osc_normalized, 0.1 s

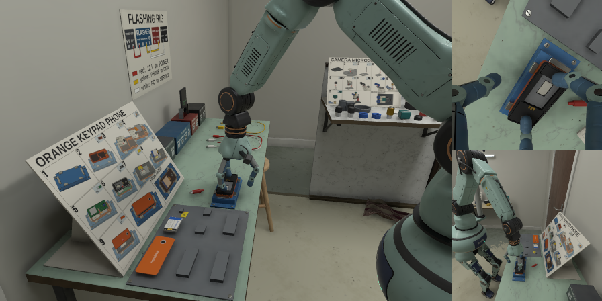R 464 -139 46, 2 0 -100, 97 24 2, 78, tips 0 -47 147, 41 22 145, -41 23 145. Base. Camera 171 577 496, 37 -83 -41, -91 -40 -1

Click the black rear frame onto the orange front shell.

[0.000, 0.000, 0.025, 0.000, 0.000, 0.000, -0.11, 0.000, 0.000, 0.000, 0.000, 0.000, 0.000, 0.000, 0.006, 0.000, 0.000, 0.000, 0.000]
